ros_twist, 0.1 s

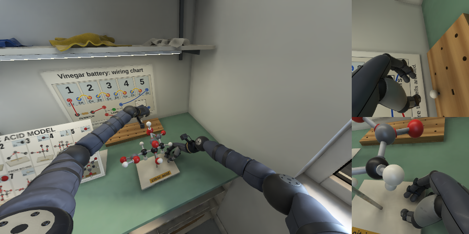R 511 231 35, -57 45 -68, 72 68 -15, 21, tips 15 28 124, 24 65 125, 6 65 125, -10 41 66, -22 39 60. L 717 532 120, 37 56 -74, -90 41 -14, 33, tips 14 -23 125, 24 -71 126, 6 -71 125, -10 -40 66, -21 -39 59. Base. Head 22 33. Camera 129 31 591, 78 31 -55, 37 -93 0

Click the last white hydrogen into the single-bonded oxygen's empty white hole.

right_twist: {linear: {x: 0.000, y: 0.000, z: 0.000}, angular: {x: 0.00, y: 0.00, z: 0.00}}
right_gripper: {position: 0.031}
right_thumb: {thumb_x: 0.000, thumb_y: 0.000, thumb_z: 0.000}
right_index: {index_x: 0.000, index_y: 0.000, index_z: 0.000}
right_middle: {middle_x: 0.000, middle_y: 0.000, middle_z: 0.000}
right_ring: {ring_x: 0.000, ring_y: 0.000, ring_z: 0.000}
right_little: {little_x: 0.000, little_y: 0.000, little_z: 0.000}
left_twist: {linear: {x: 0.043, y: 0.061, z: -0.071}, angular: {x: 0.39, y: -0.13, z: 0.48}}
left_gripper: {position: 0.032}
left_thumb: {thumb_x: 0.000, thumb_y: 0.000, thumb_z: 0.000}
left_index: {index_x: 0.000, index_y: 0.000, index_z: 0.000}
left_middle: {middle_x: 0.000, middle_y: 0.000, middle_z: 0.000}
left_ring: {ring_x: 0.000, ring_y: 0.000, ring_z: 0.000}
left_little: {little_x: 0.000, little_y: 0.000, little_z: 0.000}
cmd_vel: {linear: {x: 0.000, y: 0.000}, angular: {z: 0.00}}
head: {pan: 0.00, tilt: 0.00}
